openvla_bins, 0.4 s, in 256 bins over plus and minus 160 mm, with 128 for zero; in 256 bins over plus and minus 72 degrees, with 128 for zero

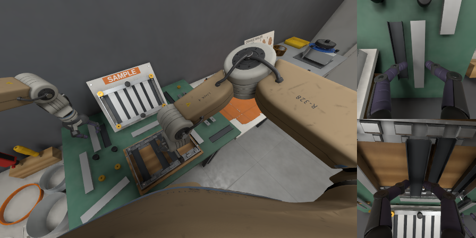R -55 127 573, -20 31 93, -84 44 -32, 26, tips 0 -22 145, 0 21 146. L -455 77 620, 0 59 81, -83 45 -33, 38, tips 0 28 146, 0 -27 146. Base. Camera 597, 0 -59 -81

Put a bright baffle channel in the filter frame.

129 128 128 128 128 128 23 128 126 129 128 131 130 127 129 129 128 128 128 77 128 128 128 128 128 128 128 128 128
